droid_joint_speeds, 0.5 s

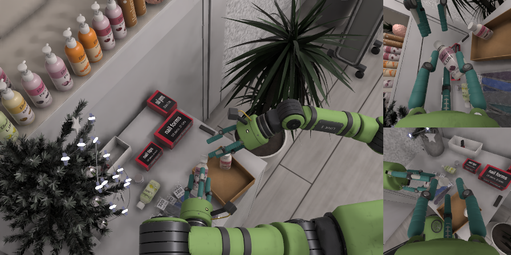R joints 66 -11 -69 80 -106 51 -31, 392 330 883, -5 86 -51, 95 20 24, 43. L joints -3 124 -77 138 -92 -68 -53, 330 379 847, 94 -24 -23, -34 -71 -61, 40. Torso joints 574. Camera -92 440 1891, 49 -5 -87, -15 -99 -3

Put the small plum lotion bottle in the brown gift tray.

[-0.04, -0.14, -0.03, -0.22, 0.03, -0.09, -0.13, 0.87, 0.00, 0.00, 0.00, 0.00, 0.00, 0.00, 0.00, 0.72, 0.000]
